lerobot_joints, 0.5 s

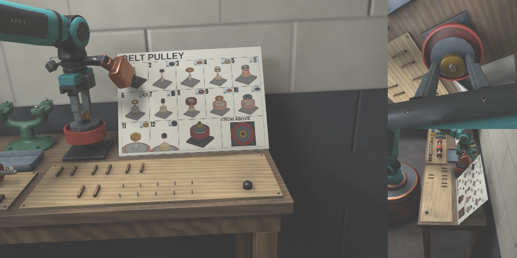R joints -21 8 94 0 77 80, 695 241 111, 0 0 -100, 86 51 0, 45. Camera 195 -633 418, 69 63 -36, 66 -75 -5
{"j1.pos": -20.8, "j2.pos": 8.3, "j3.pos": 94.4, "j4.pos": -0.1, "j5.pos": 77.2, "j6.pos": 80.4, "grip.pos": 41}

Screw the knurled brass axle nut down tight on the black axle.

{"j1.pos": -20.8, "j2.pos": 8.1, "j3.pos": 94.5, "j4.pos": -0.2, "j5.pos": 77.0, "j6.pos": 104.4, "grip.pos": 0}
